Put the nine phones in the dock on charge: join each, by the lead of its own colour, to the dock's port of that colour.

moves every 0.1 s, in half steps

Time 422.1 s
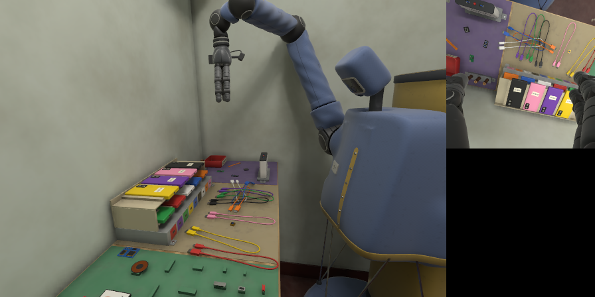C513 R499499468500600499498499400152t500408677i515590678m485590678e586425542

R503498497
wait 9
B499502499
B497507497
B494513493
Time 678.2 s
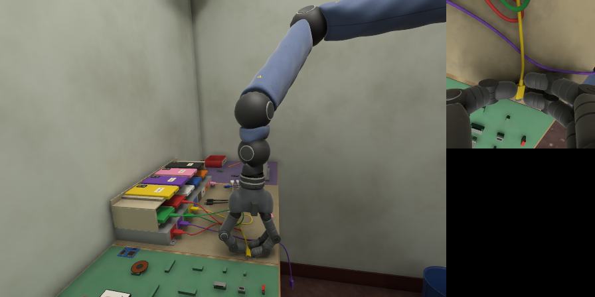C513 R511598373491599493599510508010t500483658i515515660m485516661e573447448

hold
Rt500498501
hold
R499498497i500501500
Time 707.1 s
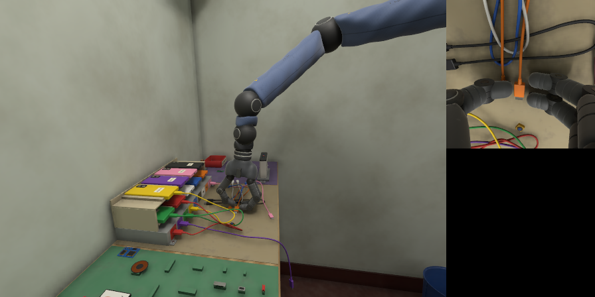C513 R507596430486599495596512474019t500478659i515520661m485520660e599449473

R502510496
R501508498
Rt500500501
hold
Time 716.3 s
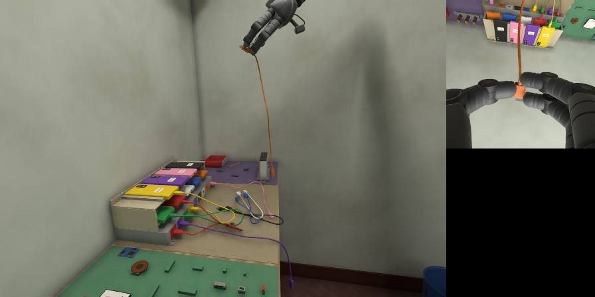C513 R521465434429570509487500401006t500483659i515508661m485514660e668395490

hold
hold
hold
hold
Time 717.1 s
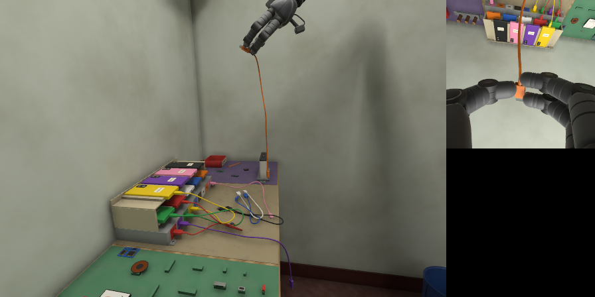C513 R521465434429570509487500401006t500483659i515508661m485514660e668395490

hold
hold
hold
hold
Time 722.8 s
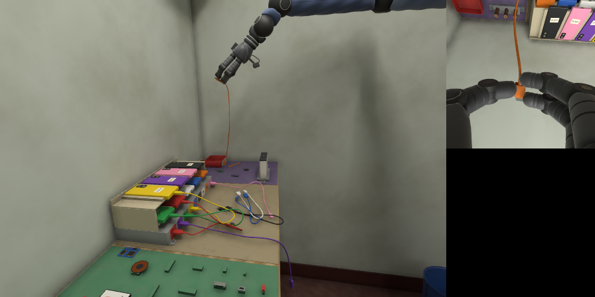C513 R497483497432572515478500402006t500483659i515508661m485514660e663411495

hold
hold
hold
hold
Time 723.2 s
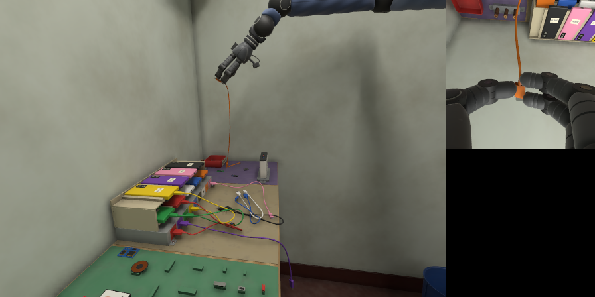C513 R497483497432572515478500402006t500483659i515508661m485514660e663411495

hold
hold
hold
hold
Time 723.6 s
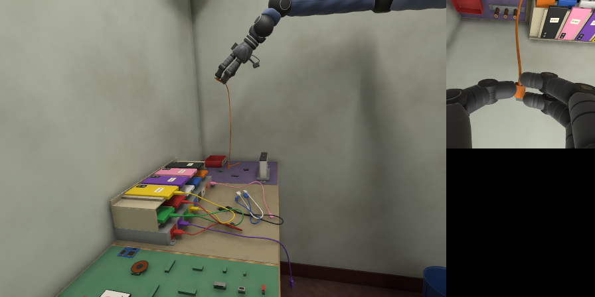C513 R497483497432572515478500402006t500483659i515508661m485514660e663411495

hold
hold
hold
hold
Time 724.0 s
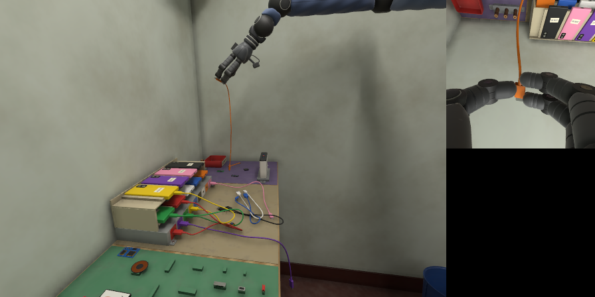C513 R497483497432572515478500402006t500483659i515508661m485514660e663411495

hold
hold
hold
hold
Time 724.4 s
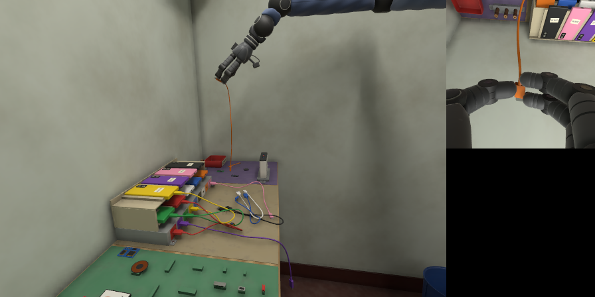C513 R497483497432572515478500402006t500483659i515508661m485514660e663411495

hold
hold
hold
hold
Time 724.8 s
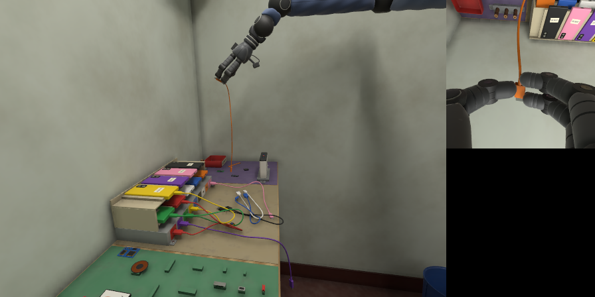C513 R497483497432572515478500402006t500483659i515508661m485514660e663411495

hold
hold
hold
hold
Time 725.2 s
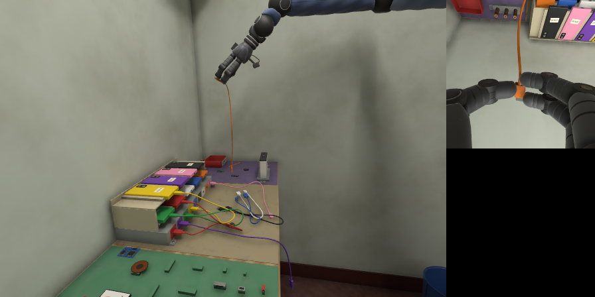C513 R497483497432572515478500402006t500483659i515508661m485514660e663411495

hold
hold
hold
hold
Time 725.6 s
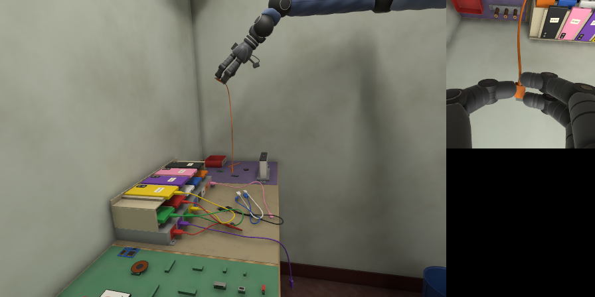C513 R497483497432572515478500402006t500483659i515508661m485514660e663411495

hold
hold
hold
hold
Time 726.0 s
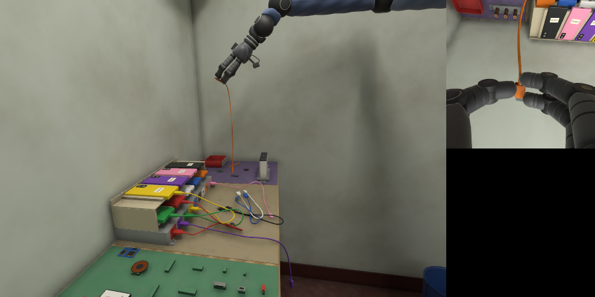C513 R497483497432572515478500402006t500483659i515508661m485514660e663411495

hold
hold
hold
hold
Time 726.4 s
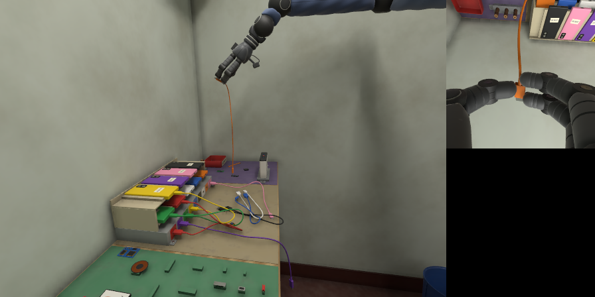C513 R497483497432572515478500402006t500483659i515508661m485514660e663411495

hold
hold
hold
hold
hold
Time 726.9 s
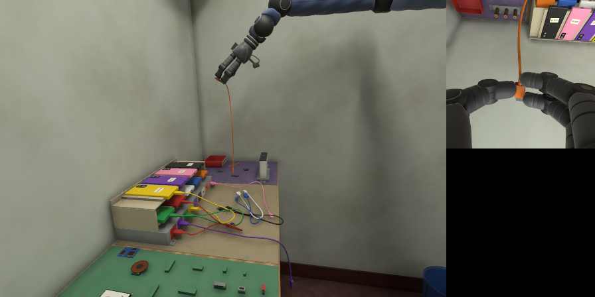C513 R497483497432572515478500402006t500483659i515508661m485514660e663411495

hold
R520510493500490496500
R544524488498482490500
R568540483497482486500
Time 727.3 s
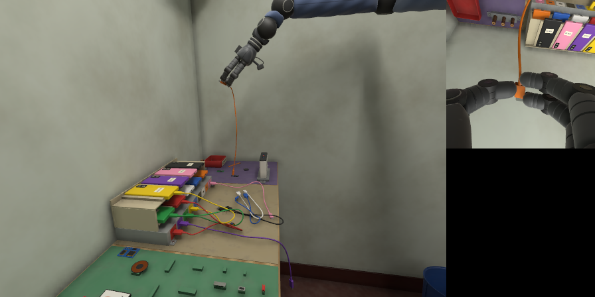C513 R503487495435575509487500401006t500483659i515508661m485514660e667413496

R580552479498488484500e538512507
R585562472499502482500e534508506
R584568470499516482500e526512506
R578574469496520483500e515518506
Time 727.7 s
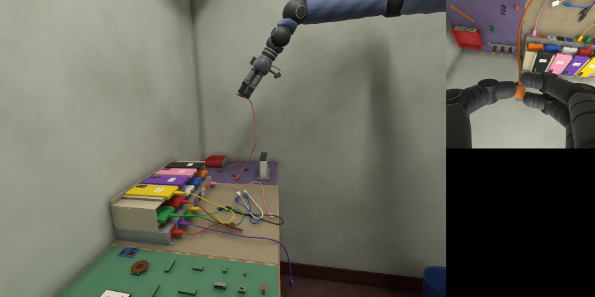C513 R522502490445583510482500402006t500483659i515508661m485514660e675415497

R572580472496518483500e510522506
R559590479498500484500e508528508
R540598486497478486500e501538509
R526608495498458484500e490540509
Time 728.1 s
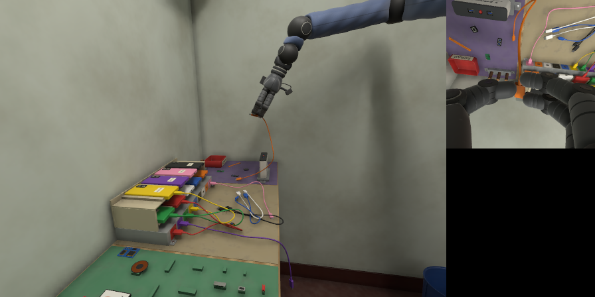C513 R533524486454589505489500401006t500483659i515508661m485514660e677421499

R511610500499444487500e476536505
R490608498501444487500e444532500
R470602494503448488500e412528494
R448596489503458488500e389524486
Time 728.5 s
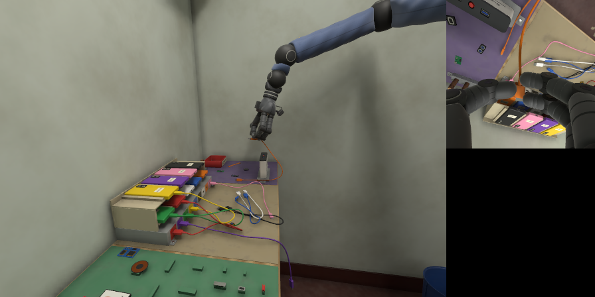C513 R529549486465593489530500404006t500483659i515508661m485514660e665427499

R434586486504470491500e376524477
R424580484506478492500e370524468
R422574485506482492500
R420574480506488492500
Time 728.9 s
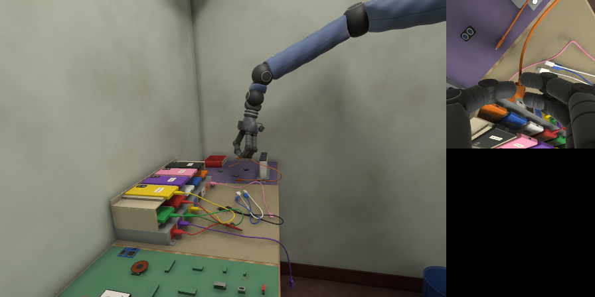C513 R512567483474596486546499411006t500483659i515508661m485514660e636432492

R424572475509500493500
R434568466510520498500e422572470
R450560460510538502500e450580479
R466552456512554503500e458562481
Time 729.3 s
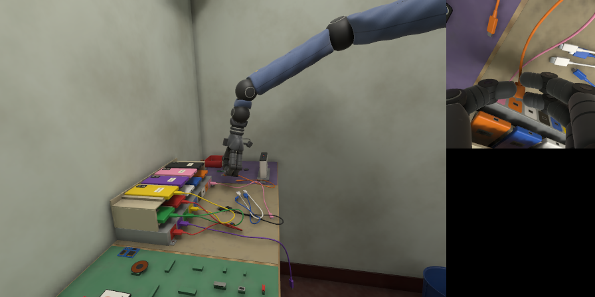C513 R499583476476597496529503404006t500483659i515508661m485514660e618445485

R474542453513564505500e457550478
R476536453513566505500e446546469
R476536458514562504500
R470522473510542502500
